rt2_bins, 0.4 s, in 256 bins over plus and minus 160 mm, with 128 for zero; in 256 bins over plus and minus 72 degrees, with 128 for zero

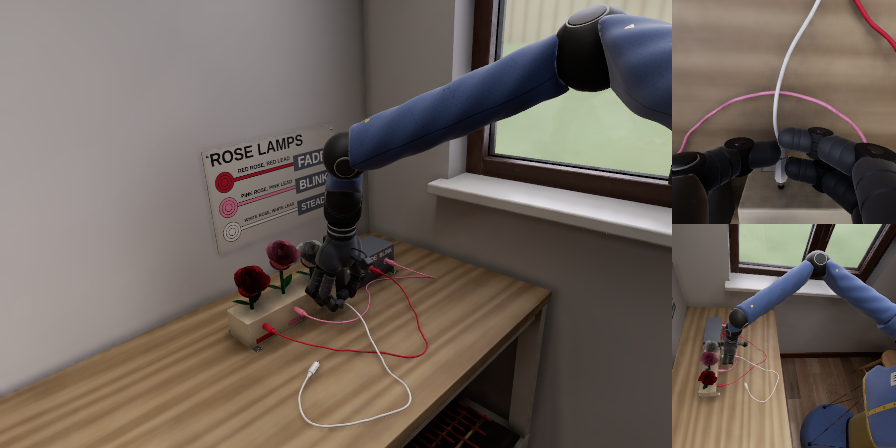R 927 -124 37, 13 5 -99, -26 97 1, 0, tips 0 -15 159, 15 4 160, -15 12 161. Base. Camera 126 243 583, 84 -40 -37, -45 -89 -6

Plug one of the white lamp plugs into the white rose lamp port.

0 134 130 128 128 127 128 255 128 128 128 128 128 128 128 128 128 128 128 128
